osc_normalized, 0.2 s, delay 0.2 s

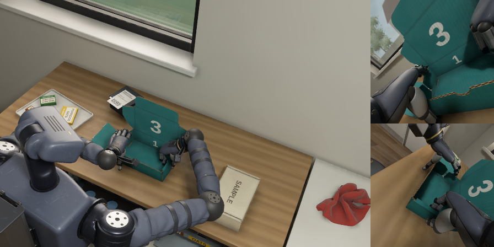R 569 -95 815, 4 -8 -100, -7 99 -8, 4, tips 16 35 124, 23 54 123, 6 54 122, -10 43 53, -22 41 50. L 522 97 815, 37 14 -92, -85 -34 -40, 96, tips 15 31 112, 21 -122 113, 4 -123 115, -12 -124 111, -29 -119 90. Base. Camera -409 -649 2160, 64 33 -70, 53 -85 8

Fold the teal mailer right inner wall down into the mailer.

[0.000, 0.000, 0.000, 0.000, 0.000, 0.000, 1.00, 0.002, -0.006, 0.002, 0.000, 0.000, 0.000, 0.000, 0.000, 0.000, 0.000, 0.000, 0.000, 0.000, 0.000, 0.000, -0.002, 0.002, -0.003, 0.000, 0.000, 0.000, -1.00, 0.000, 0.000, 0.000, 0.000, 0.000, 0.000, 0.000, 0.000, 0.000, 0.000, 0.000, 0.000, 0.000, 0.000, 0.000, 0.000, 0.000, 0.000]
